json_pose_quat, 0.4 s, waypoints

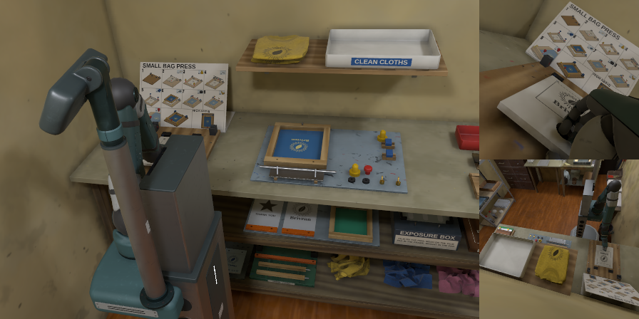R 182 -465 22, 17 -21 -96, 4 -97 22, 10, tips 16 28 110, 18 64 104, 6 44 74. Base. Camera -497 824 1004, 22 -79 -57, -97 -22 -7
{"arm": {"position": [0.182, -0.465, 0.022], "rotation": [0.110, 0.990, 0.028, 0.085], "gripper": 0.010, "thumb": [0.016, 0.028, 0.110], "index": [0.018, 0.064, 0.104], "middle": [0.006, 0.044, 0.074]}, "base": [0.000, 0.000, 0.000]}

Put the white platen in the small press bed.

{"arm": {"position": [0.183, -0.456, 0.016], "rotation": [0.061, 0.994, 0.016, 0.084], "gripper": 0.000, "thumb": [0.019, 0.041, 0.101], "index": [0.019, 0.056, 0.104], "middle": [0.006, 0.044, 0.069]}, "base": [0.000, 0.000, 0.001]}
